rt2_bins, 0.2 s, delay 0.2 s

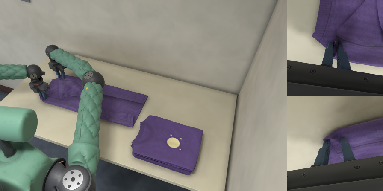R 834 356 16, 0 -8 -100, -1 -100 8, 28. L 615 350 16, 0 -5 -100, -1 -100 5, 11. Base. Camera -267 -603 1192, 68 21 -71, 33 -94 3

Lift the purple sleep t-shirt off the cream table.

0 127 127 128 126 126 128 203 128 128 128 128 128 128 234 128 128 128
